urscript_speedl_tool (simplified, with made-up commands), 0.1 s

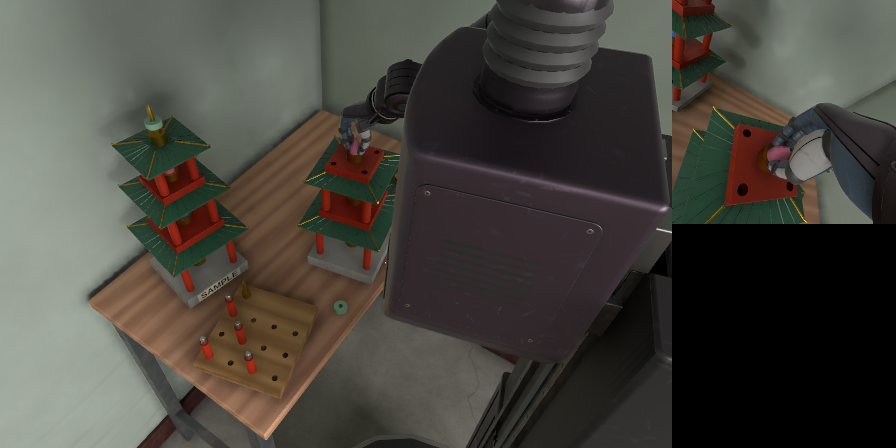R 34 615 763, -3 100 0, -60 -2 80, 15, tips 12 25 104, 20 52 105, 6 53 106, -8 36 47, -18 35 43. Base. Camera 1703, 0 74 68, 100 0 0

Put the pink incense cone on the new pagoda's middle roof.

speedl(in_tool([0.006, 0.006, 0.010, 0.00, 0.00, 0.00]), a=5)
rq_move(201)
set_thumb([-0.011, -0.023, 0.001])
set_index([0.012, 0.020, 0.000])
set_middle([0.000, 0.030, 0.000])
set_ring([0.000, 0.000, 0.000])
set_little([0.000, 0.000, 0.000])
set_base([0.000, 0.000, 0.00])
